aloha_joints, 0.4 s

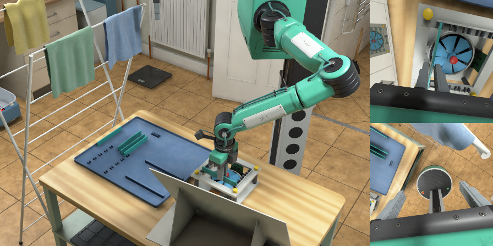R joints 107 25 -86 105 -72 97 -98, 500 -38 1297, 0 0 -100, 0 -100 0, 110. L joints 75 106 -108 115 79 -59 -28, 295 595 954, 0 0 -100, -64 -77 0, 12. Torso joints 782. Base. Camera 503 1781 2018, -5 -82 -58, -100 6 1
[1.311, 1.849, -1.892, 2.015, 1.376, -1.024, -0.487, 0.11, 1.876, 0.435, -1.495, 1.828, -1.249, 1.694, -1.718, 1.00, 0.782, 0.000, 0.000, 0.000]

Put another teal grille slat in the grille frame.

[1.321, 1.823, -1.789, 2.065, 1.393, -1.137, -0.543, 0.11, 1.875, 0.434, -1.496, 1.825, -1.250, 1.694, -1.720, 1.00, 0.782, 0.000, 0.000, 0.000]
